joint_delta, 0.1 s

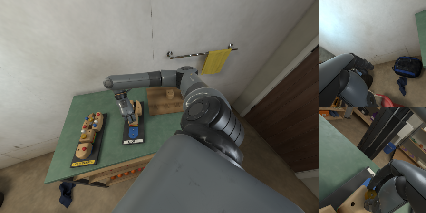R joints 44 63 -50 101 109 -99 -106, 454 -244 90, 0 -1 -100, -87 50 0, 17, tips 16 29 124, 25 64 125, 6 62 125, -13 40 65. L joints -10 63 45 133 75 -98 20, 415 443 356, 0 0 -100, -100 0 0, 96, tips 17 13 122, 29 -106 123, 6 -107 125, -18 -107 121. Torso joints 658. Base. Head -52 50. Camera 98 -60 629, 39 -51 -77, -79 -61 0

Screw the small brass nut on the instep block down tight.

R439556548541528624649485t502517495i499492498m500492497r500500497 L500499501501500499500500 B500500500
